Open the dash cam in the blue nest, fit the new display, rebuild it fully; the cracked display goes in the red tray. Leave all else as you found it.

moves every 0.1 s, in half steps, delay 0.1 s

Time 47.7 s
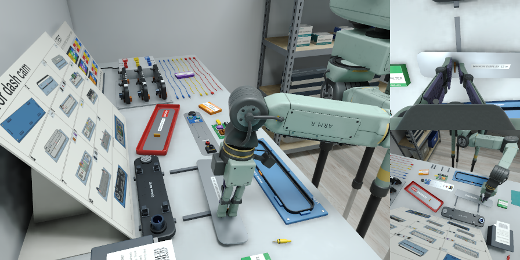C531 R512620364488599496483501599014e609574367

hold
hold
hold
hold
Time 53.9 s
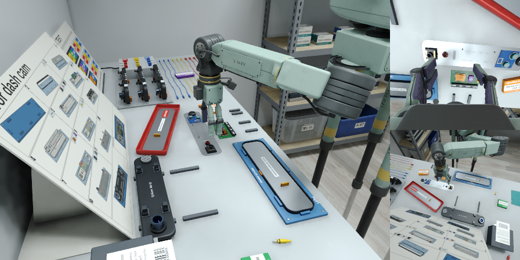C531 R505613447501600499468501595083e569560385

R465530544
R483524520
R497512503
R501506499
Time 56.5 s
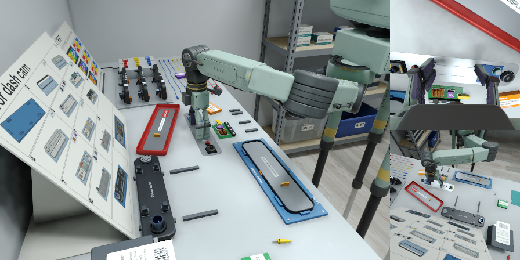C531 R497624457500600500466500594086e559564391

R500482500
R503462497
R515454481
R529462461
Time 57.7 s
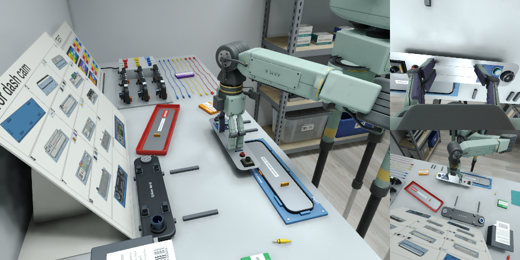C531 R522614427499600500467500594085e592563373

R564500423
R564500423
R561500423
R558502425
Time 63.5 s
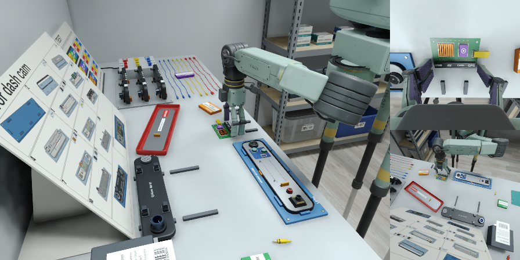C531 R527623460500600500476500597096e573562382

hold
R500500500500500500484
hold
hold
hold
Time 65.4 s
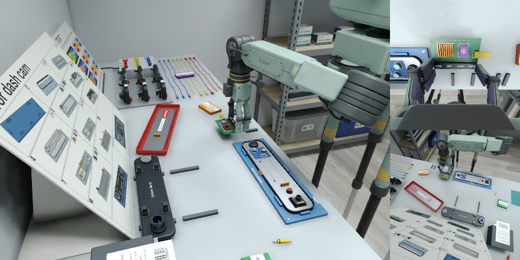C531 R531615452499600500476500597087e580561378

R551498399e615530456
R551500399e615534464
R551502396e616534475
R551500396e626510491
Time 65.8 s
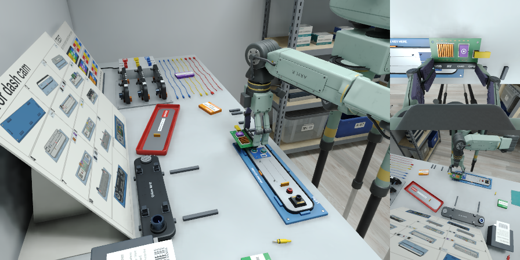C531 R542615430499600500476500597087e603568369

R551500399e622506501
R549502400e618502511
R545508407e605498518
R537510424e578502517
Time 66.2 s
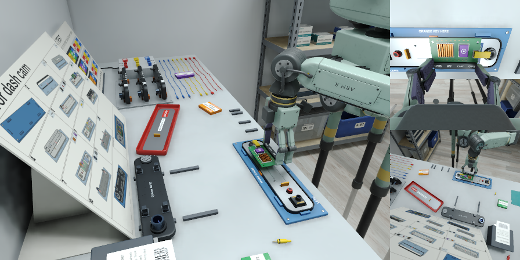C531 R551615411500600500476500597087e630571369

R522512454
R507510484
R499506499
R499502501500500500500
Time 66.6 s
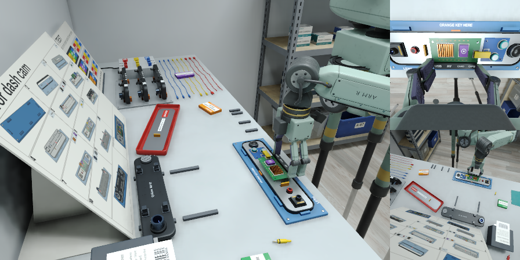C531 R557618401500600500476500597087e641572371

hold
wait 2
R499502501
R499506501
R499510501
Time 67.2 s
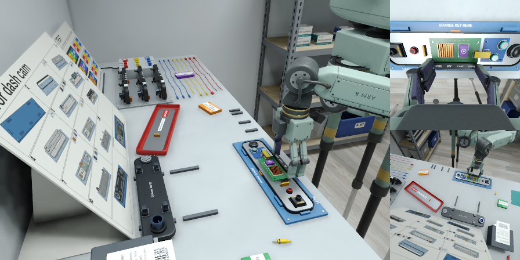C531 R557618401500600500476500597087e640572371

R499514501
hold
hold
hold
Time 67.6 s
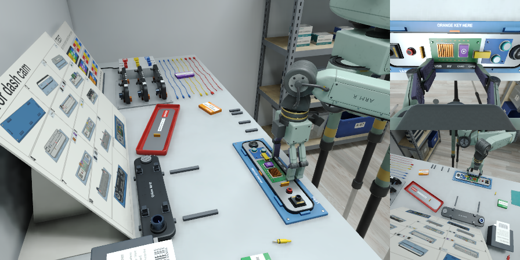C531 R556620401500600500476500597087e640573371

hold
hold
R500502500500500500510
R500502500500500500509
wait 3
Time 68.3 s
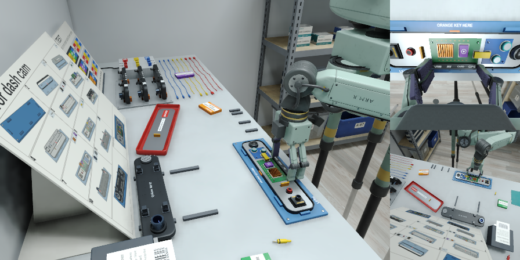C531 R556620401500600500476500597096e640573371

hold
R500492500
R500478500
R497472497
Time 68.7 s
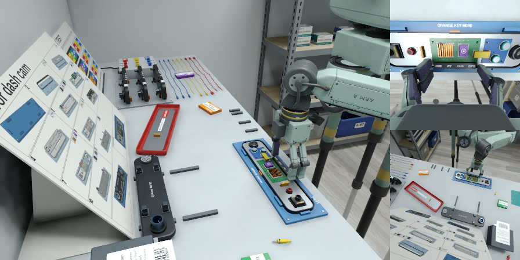C531 R556619401500600500476500597096e640573371

R489474495
R479476490500496500500
R467478488500490500500
R457482484500464500500
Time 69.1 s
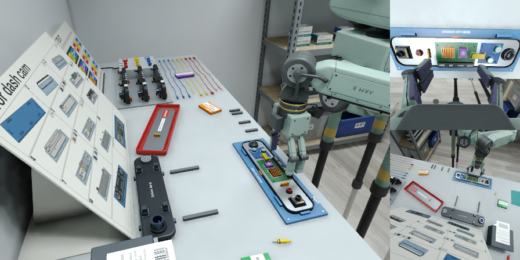C531 R553613400500600500473500596096e638570371

R454490481500424500500e472450509
R453494480500398500497e472440515
R446496478500392500500e458470504
R439500477500390500496e450484499
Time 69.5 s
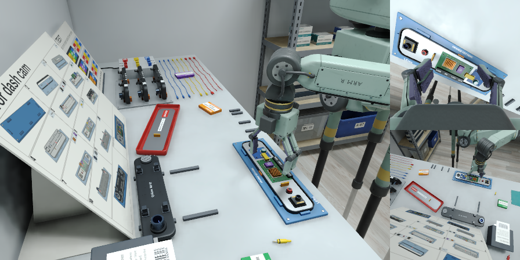C531 R544611396500600500432500573096e631561372

R437502476499390501500e446498495
R436498474499388501500e446494498
R434498473499386501500e443506495
R434500473499388501497e442502500
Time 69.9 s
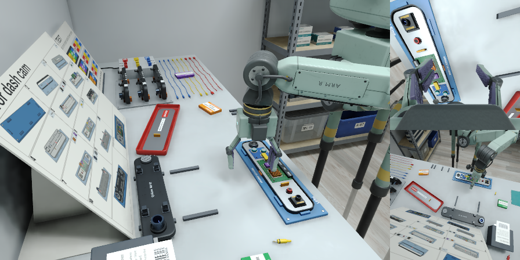C531 R531611391501600500400501500092e619559372

R436502474499390501500e445500502
R436500474499390501500e445504502
R434500473499388501500e442498508
R434500473499390501500e442498511
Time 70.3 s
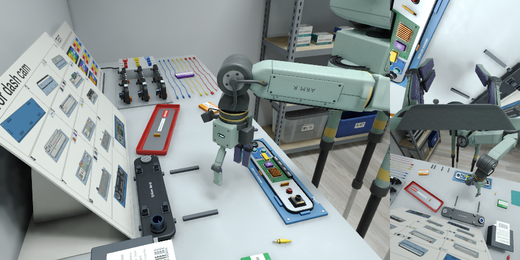C531 R515611384500600501441501419089e605560372

R432498473499388501500e438508510
R429500473499386501496e434506514
R430502471499388501500
R430500471499388501496
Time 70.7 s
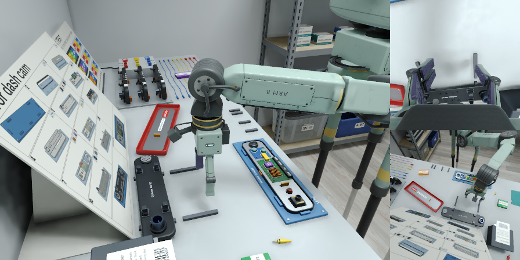C531 R500611378500600500520500402085e592560374

R432500473499390501500
R430500471499388501500
R432500473499390501500
R437500476499390501500
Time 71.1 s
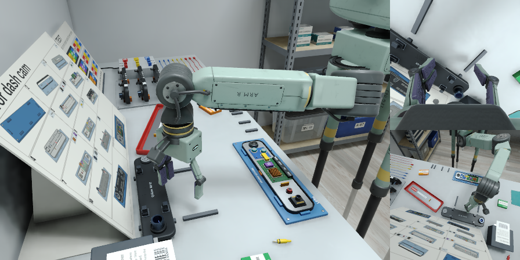C531 R485611372500600500586500449084e577559381

R446502478499390501500
R450504480499406501497
R456508482500442500500
R470510488500474500500
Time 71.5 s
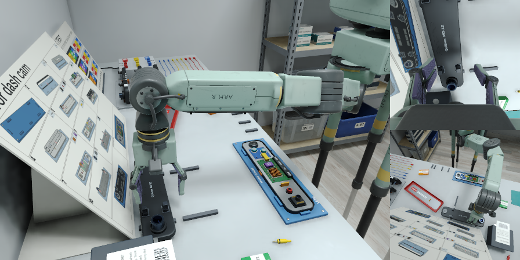C531 R475611368500600500599500513083e562562389

R486506495
R497500497499498501500
hold
hold
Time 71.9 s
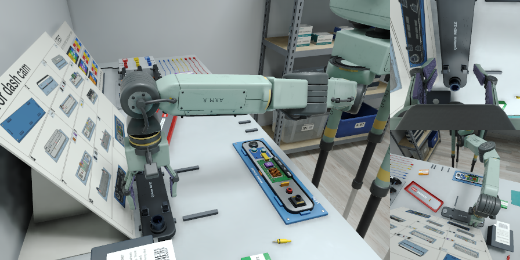C531 R471612366500600501597500525081e556565393

hold
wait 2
R500518500
R500536500
R501536499
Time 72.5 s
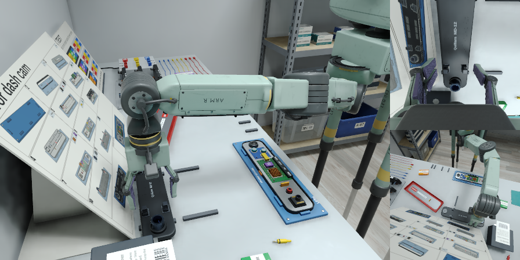C531 R471614366500600500597500525081e557565392

R501524499
R500516500
R500516503
R500512500
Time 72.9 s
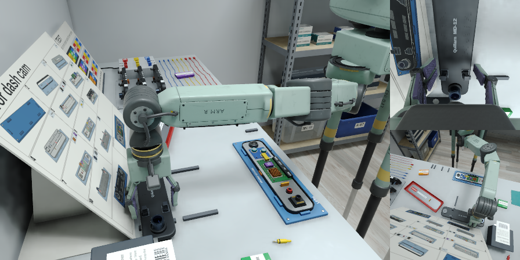C531 R471620366500600500597500525081e558567390

hold
R500500500
hold
R500498500500500500460
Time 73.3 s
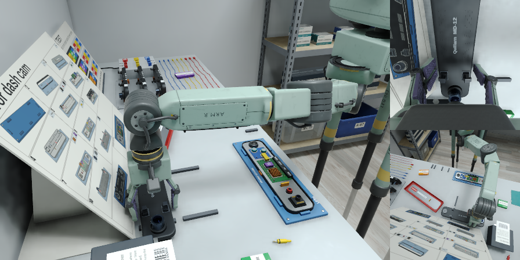C531 R471621366500600500597500525081e558568390

R500500500499500499460
R500500500500500500460
R500500500500500500460
R500500500500500500490
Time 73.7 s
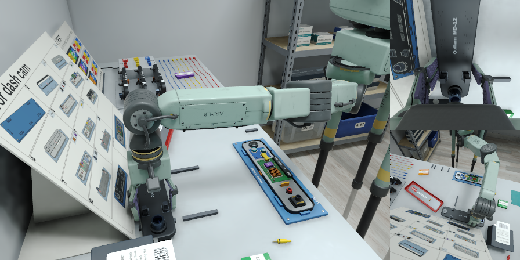C531 R471621366500600500597500525072e558567390

R500500500500500500490
R500500500500500500490
hold
hold
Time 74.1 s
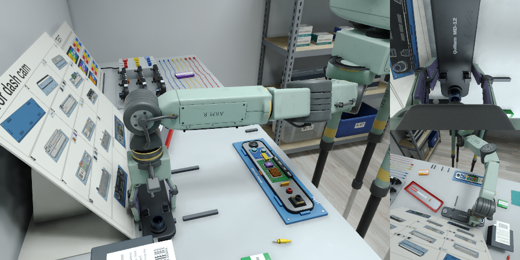C531 R471621366500600500597500525071e558567390

hold
R500482500
R504466501
R523456505
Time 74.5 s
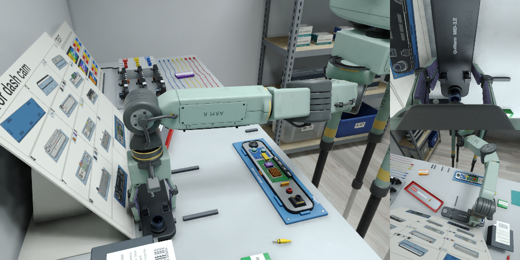C531 R471620366500600500597500525071e558567390

R550456509
R578470511
R598486517e611476443
R611498521e618498439
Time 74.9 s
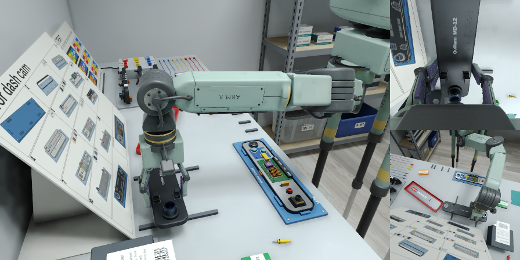C531 R481612368500600499597501525071e569559385

R611498521e614508449
R609500519e608504463
R609500519e604516467
R611500521e604516476
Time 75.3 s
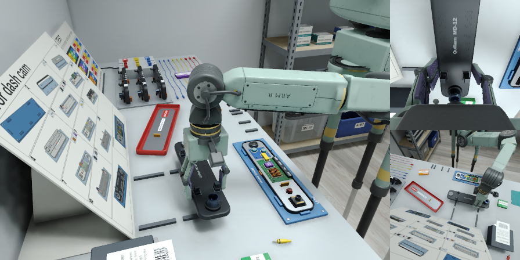C531 R501612372499600499597501524071e594559374

R608500521e602506487
R611500521
R609498519
R609500519501502499500
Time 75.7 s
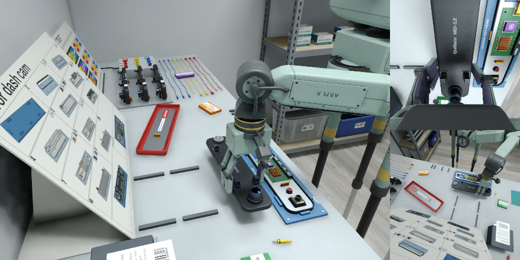C531 R527612377499600499597501524071e617560371

R606502519
R585506516
R562510510
R533506507
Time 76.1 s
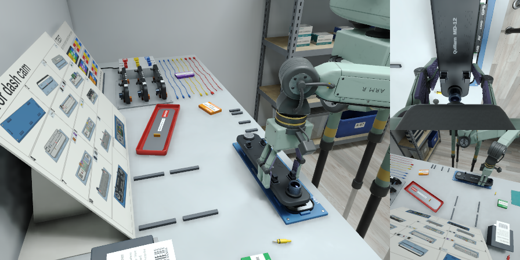C531 R546612381499600499597501524071e638560374

R511502503
hold
hold
hold
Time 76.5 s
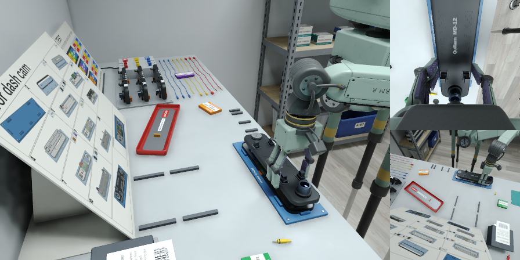C531 R552613382500600500597500524071e642561375

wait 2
R497506509
R496512518
R497514514
R499514504
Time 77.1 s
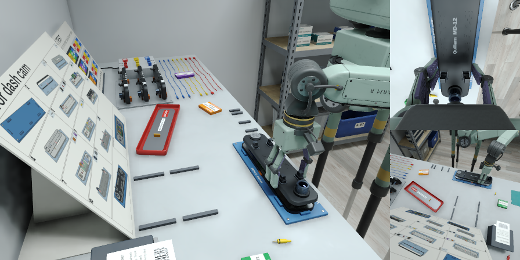C531 R552614383500600499597500524071e642561375

R500514500
R500514500
R500510500
R500506500
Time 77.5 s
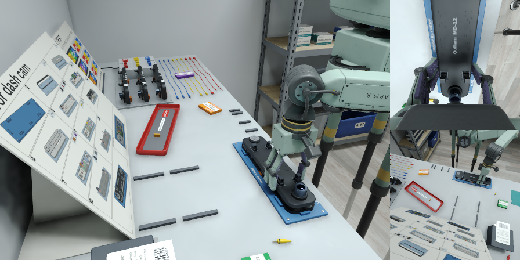C531 R552618384500600500597500524071e641562375

R500506500e501512496
R500506500e501512496
hold
R500502500
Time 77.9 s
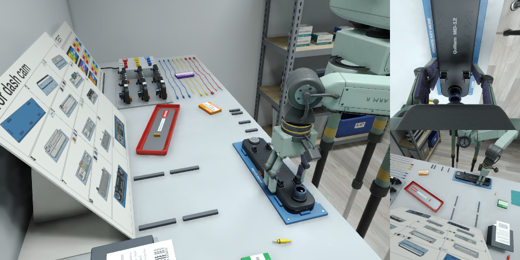C531 R552619384500600500597500524071e642564374

hold
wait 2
R500502500497500500510
R500502500497500500508
hold
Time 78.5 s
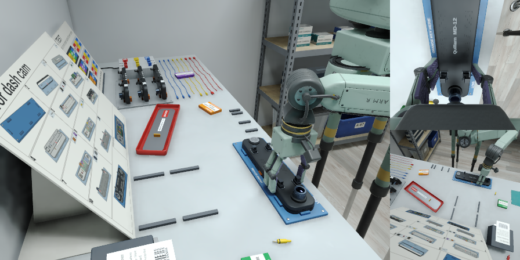C531 R552619384500600501597500524071e641564374

hold
R500492500500500500500
R500482500
R499476513
